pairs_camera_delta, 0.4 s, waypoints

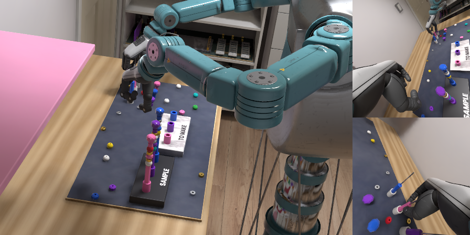R -141 -143 1975, -9 85 52, -92 13 -37, 4, tips 16 33 124, 16 61 125, 6 44 75. L -101 -25 1461, -10 87 49, 68 42 -60, 16, tips 17 -25 106, 17 -69 107, 6 -44 74. Base. Camera 939, 10 -87 -49

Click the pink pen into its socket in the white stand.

R: position x=+0 y=+0 z=-1 rotation rx=-0.1 ry=+0.1 rz=-0.3 grip=-4 thumb thumb_x=+0 thumb_y=+4 thumb_z=-1 index index_x=+0 index_y=-6 index_z=-1 middle middle_x=+0 middle_y=+0 middle_z=-1 | L: grip=+1 thumb thumb_x=+1 thumb_y=+0 thumb_z=+0 index index_x=+0 index_y=+0 index_z=+1 middle middle_x=+0 middle_y=-1 middle_z=+0 | base forward=+0 left=+0 turn_left=+0.0
